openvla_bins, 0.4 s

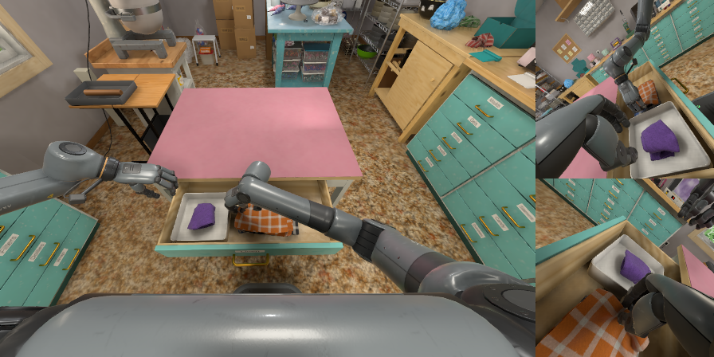R -106 125 702, 15 57 81, -99 9 12, 0, tips 18 44 121, 25 59 125, 6 58 124, -13 55 121. L -332 45 571, 13 56 82, -95 31 -5, 36, tips 17 -21 124, 26 -73 124, 6 -73 124, -15 -73 121. Base. Head 0 54. Camera 696, 0 -58 -81

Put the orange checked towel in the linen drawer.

125 126 125 128 128 128 57 127 116 130 129 136 129 128 134 128 128 134 128 128 128 128 128 128 128 96 128 128 128 128 128 128 128 128 128 128 128 128 128 128 128 128 128
